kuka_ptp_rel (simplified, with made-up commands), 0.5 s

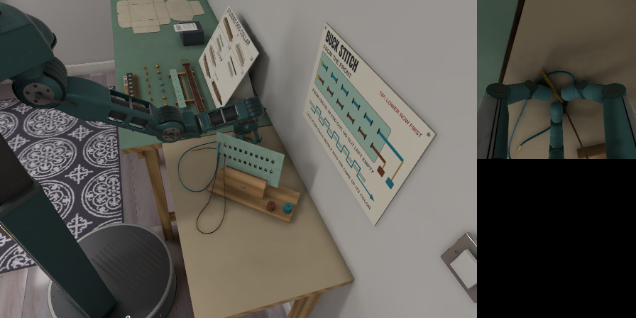R joints 37 49 51 40 -95 99, 560 -277 -3, 1 0 -100, -66 -76 -1, 16, tips 0 -16 136, 14 8 136, -14 8 136. Torso joints 581. Base. Camera -194 -753 889, 56 37 -74, 59 -81 4

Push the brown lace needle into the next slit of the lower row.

PTP_REL {A1 -0.01, A2 0.07, A3 -0.19, A4 -0.03, A5 0.09, A6 -0.07}
GRIP(5.3)
SET_thumb({thumb_x 0.0, thumb_y 7.0, thumb_z -0.6})
SET_index({index_x -4.4, index_y -2.2, index_z -0.6})
SET_middle({middle_x 5.2, middle_y -2.8, middle_z 0.1})
